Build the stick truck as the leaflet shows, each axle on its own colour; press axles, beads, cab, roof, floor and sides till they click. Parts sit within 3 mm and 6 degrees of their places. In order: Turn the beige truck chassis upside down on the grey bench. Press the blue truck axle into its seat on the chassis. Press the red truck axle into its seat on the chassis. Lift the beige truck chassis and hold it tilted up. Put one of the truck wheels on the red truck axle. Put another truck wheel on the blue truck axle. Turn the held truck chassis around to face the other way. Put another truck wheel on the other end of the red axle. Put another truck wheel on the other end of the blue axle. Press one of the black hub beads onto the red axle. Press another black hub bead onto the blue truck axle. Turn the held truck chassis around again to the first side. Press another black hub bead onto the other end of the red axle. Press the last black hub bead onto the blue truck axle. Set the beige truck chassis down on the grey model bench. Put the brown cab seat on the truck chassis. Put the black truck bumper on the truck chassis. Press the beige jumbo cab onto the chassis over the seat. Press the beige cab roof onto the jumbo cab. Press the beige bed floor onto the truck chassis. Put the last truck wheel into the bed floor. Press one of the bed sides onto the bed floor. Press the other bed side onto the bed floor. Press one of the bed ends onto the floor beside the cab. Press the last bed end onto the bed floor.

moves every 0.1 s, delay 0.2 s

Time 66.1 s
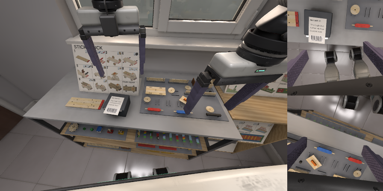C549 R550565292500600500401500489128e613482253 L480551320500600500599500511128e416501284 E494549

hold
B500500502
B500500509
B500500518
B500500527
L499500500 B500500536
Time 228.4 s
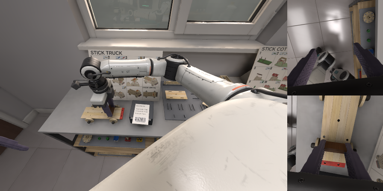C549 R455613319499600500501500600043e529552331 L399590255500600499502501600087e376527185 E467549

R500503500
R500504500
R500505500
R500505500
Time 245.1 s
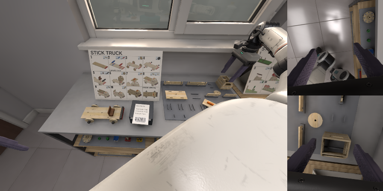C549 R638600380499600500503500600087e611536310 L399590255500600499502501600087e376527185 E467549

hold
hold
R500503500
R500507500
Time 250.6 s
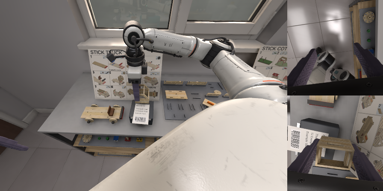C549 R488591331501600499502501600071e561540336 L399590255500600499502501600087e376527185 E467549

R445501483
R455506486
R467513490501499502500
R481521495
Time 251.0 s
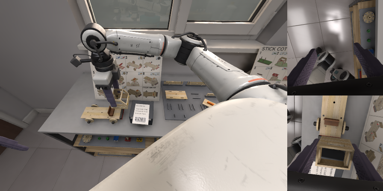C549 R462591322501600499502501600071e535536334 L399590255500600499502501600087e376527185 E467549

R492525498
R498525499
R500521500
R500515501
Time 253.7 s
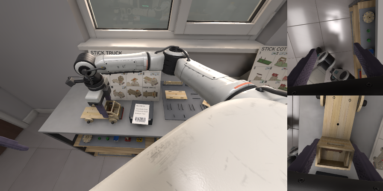C549 R451609319499600500501500600071e526545332 L398590255500600499502501600087e375527185 E467549

hold
R501501500
hold
hold
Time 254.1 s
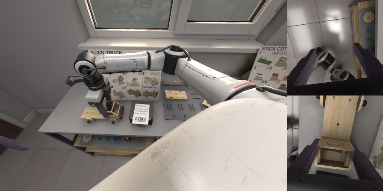C549 R452609319499600499501501600071e527545331 L398590255500600499502501600087e375527185 E467549

hold
hold
hold
R502501500500500499512
hold
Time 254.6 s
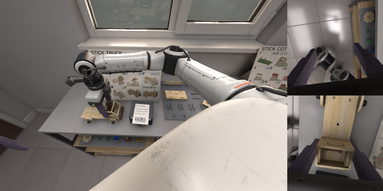C549 R452609319499600499501501600071e527545331 L398590255500600499502501600087e376527185 E467549

hold
hold
R500497500
R500491500
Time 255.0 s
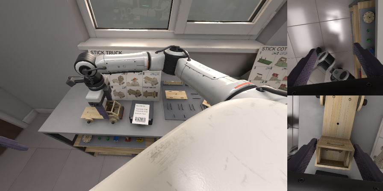C549 R452609319500600499501501600083e527545331 L399590255500600499502501600087e376527185 E467549

R500481500
R501470500
R506467500500501500500
R516472501500502500500
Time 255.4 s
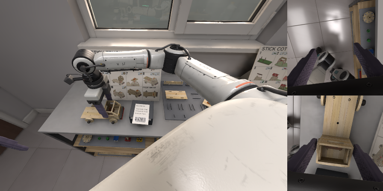C549 R452605319500600499501501600083e527543331 L399590255500600499502501600087e376527185 E467549

R528483503500504499500
R542494505499506499500
R552502506499507499500
R558506507500507499500
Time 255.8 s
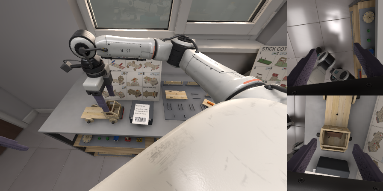C549 R459593319500600500505500600083e532538334 L399590255500600499502501600087e376527185 E467549

R561507507500507499500
R562507507499508500500
R562507507499508499460
R562507507500508499460
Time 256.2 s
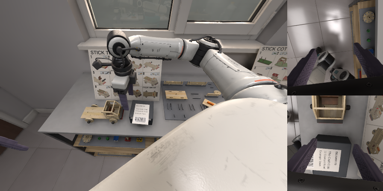C549 R484595323500600500516500599083e557540336 L399590255500600499502501600087e376527185 E467549

R562507506500508499460
R563507507499508499500
R562507507499508499460
R562506507500508499467
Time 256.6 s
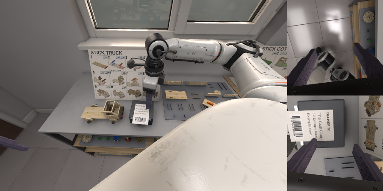C549 R511597326500600500528500596080e586540329 L399590255500600499502501600087e376527185 E467549

R562506507500508499500
R561506507500508499500
R561506507500508499500
R561506507500508499500e528486450
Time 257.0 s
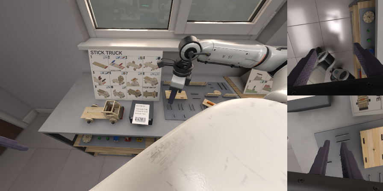C549 R539600329500600499539501592025e611536310 L399590255500600499502501600087e376527185 E467549

R562506507500508499500e522491452
R562506507500508499500e516492456
R561507507500508499500
R559506506500507499500
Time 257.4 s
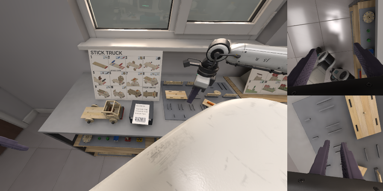C549 R566603333500600499550501586025e625530287 L399590255500600499502501600087e376527185 E467549

R553505506501506500500
R544507505501506499500
R531509504500504499500
R517513502500502499500e500503499
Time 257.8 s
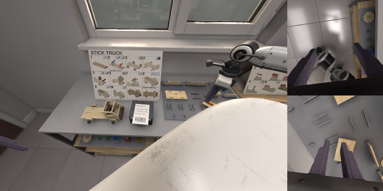C549 R592606336500600499559501580025e629526272 L399590255500600499502501600087e376527185 E467549

R508514501
R502511501
R500507500
hold
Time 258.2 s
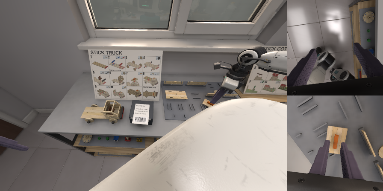C549 R601611337501600499563500578025e629526270 L399590255500600499502501600087e376527185 E467549

hold
hold
R500502500
R500505500
R499509500500500501500
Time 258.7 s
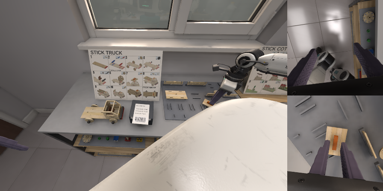C549 R601613337501600499563500578025e629526271 L399590255500600499502501600087e376527185 E467549

R499511500
R499509501
R499506501501501500500
R500503500
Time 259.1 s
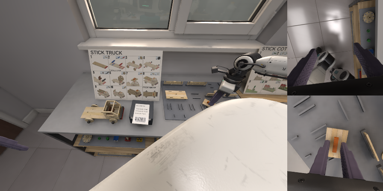C549 R601616337500600499563500578025e629526271 L399590255500600499502501600087e376527185 E467549

hold
hold
R500500500500499500475
hold
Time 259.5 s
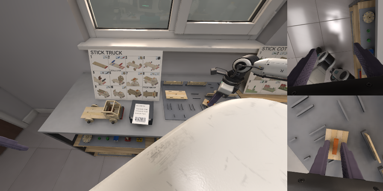C549 R601618337500600500563500577025e629526272 L399590255500600499502501600087e376527185 E467549

hold
hold
hold
hold
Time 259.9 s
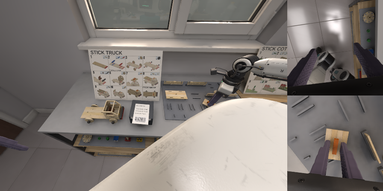C549 R601618337500600500563500578013e629526272 L399590255500600499502501600087e376527185 E467549

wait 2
R499494500
R499486500
R498477500
R495472499500498500500e501501494
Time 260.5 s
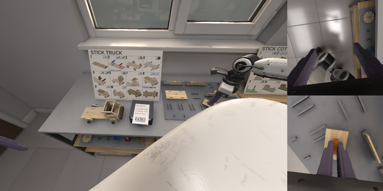C549 R600617337500600500563500578009e629526271 L399590255500600499502501600087e376527185 E467549

R485476498500493500500
R473484497499488500500
R459491495499482500500
R449494494499478500500
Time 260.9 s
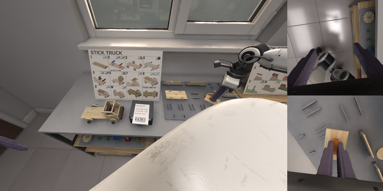C549 R597606337500600501559499581009e629526269 L398590255500600499502501600087e376527185 E467549

R443494494500475501500
R441494494500474501500e491511536
R440494493499474501500e486513543
R440493493499474501500e479513549
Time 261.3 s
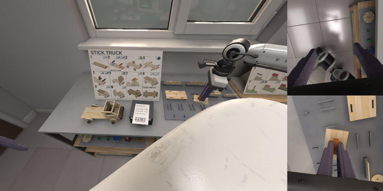C549 R576603334500600500530500595009e627527280 L399590255500600499502501600087e376527185 E467549

R440494493499473500500
R440493493500473500500
R440494493500474501500
R440494493500474501500
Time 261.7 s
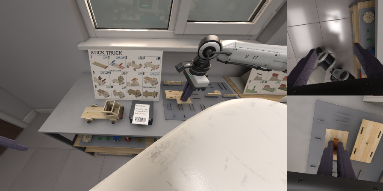C549 R550600331501600500490501599009e618533301 L398590255500600499502501600087e376527185 E467549

R439493494500474501500e447507545
R439493494500474501500e444504539
R440493493500474501500
R440494492500474501500
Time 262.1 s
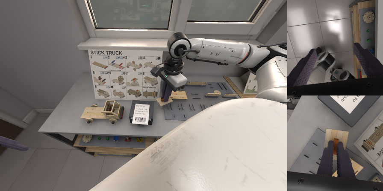C549 R523597327500600500451501587009e597538323 L399590255500600499502501600087e376527185 E467549

R440494493500473501500
R440494494500473501500
R440493494500474501500
R440493493500474501500
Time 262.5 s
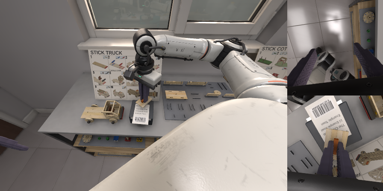C549 R496594324501600499420501561009e569540335 L399590255500600499502501600087e376527185 E467549

R442494493501475501500
R446495494501477502500
R457498496500481502500
R469503498500486501500
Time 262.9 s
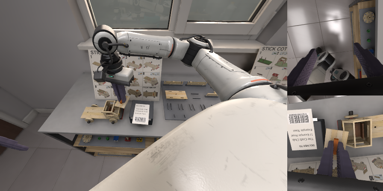C549 R470591321501600499403502525009e542538336 L399590255500600499502501600087e376527185 E467549

R482508499501492501500
R492512500501497501500
R498512501500499501500
R500508500
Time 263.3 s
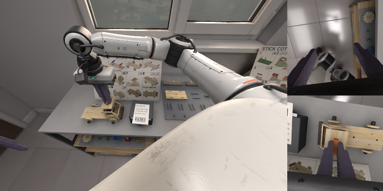C549 R456592319501600499400501503009e528538332 L399590255500600499502501600087e376527185 E467549

R500504500
hold
hold
hold
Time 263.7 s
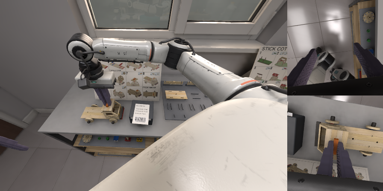C549 R455596319500600499400500502009e528540332 L399590255500600499502501600087e376527185 E467549

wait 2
R501500499
R500502499
R500503500
R500504500
R500505500
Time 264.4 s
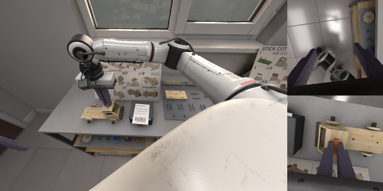C549 R455596319500600499400500502009e528540332 L399590255500600499502501600087e376527185 E467549

R500505500
R500505500
R500506500
R501508500
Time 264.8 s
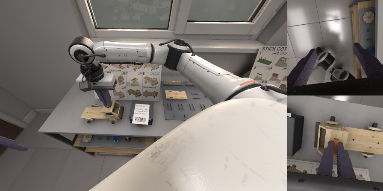C549 R455598319500600499400500502009e528541332 L398590255500600499502501600087e376527185 E467549

R501510500
R501512500
R501514500
R502515500
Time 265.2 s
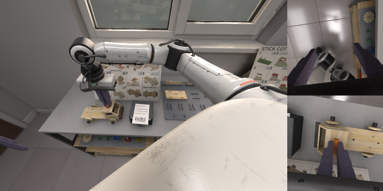C549 R455598319499600500400499502009e528541333 L398590255500600499502501600087e375527185 E467549

R501501500500500499500
hold
hold
R501501500
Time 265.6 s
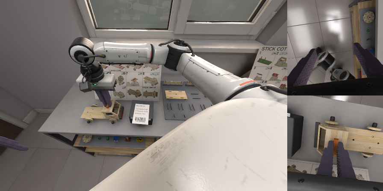C549 R455598319499600500400499502009e528541332 L399590255500600499502501600087e376527185 E467549

hold
hold
R501501500500500500511
hold
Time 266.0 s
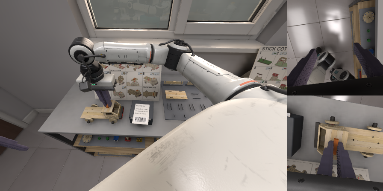C549 R455598319499600500400499502009e528541332 L399590255500600499502501600087e376527185 E467549

R501501500
R501501500500500499500
R500500500
R499496500
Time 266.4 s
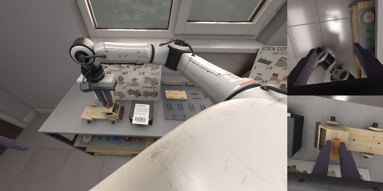C549 R455598319500600500400500502020e529541332 L399590255500600499502501600087e376527185 E467549

R500490500
R504484500500502500500
R510482500500504500500
R521488500500509500500
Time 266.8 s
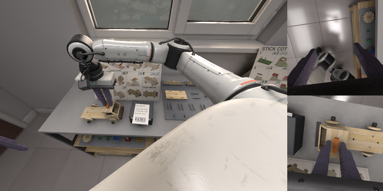C549 R455595319500600500400500502020e528540332 L399590255500600499502501600087e376527185 E467549

R533496501500515500500
R546501501499521500500
R557502501499525500500
R561502501499527499500
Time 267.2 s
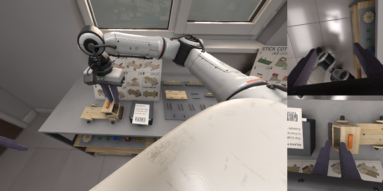C549 R467591319499600500402499520020e537538335 L399590255500600499502501600087e376527185 E467549

R562502501499528499540
R561504504499527499540
R559505509499526499540
R557509516499525499540
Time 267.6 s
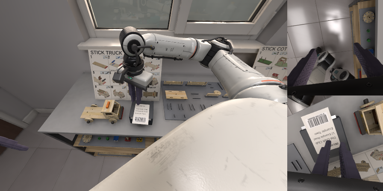C549 R494592320499600500418499558020e563540336 L399590255500600499502501600087e376527185 E467549

R554511524500524499540
R552514529500523499532
R551515532499522499500
R550515534500521499500
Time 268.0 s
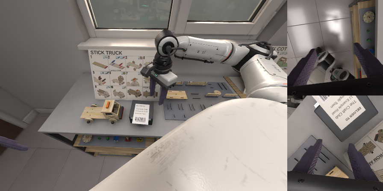C549 R518596329499600500445500584060e590540327 L399590255500600499502501600087e376527185 E467549

R549515535500521499500
R549516534500521499500
R548515532501521499500
R541514528501518499500
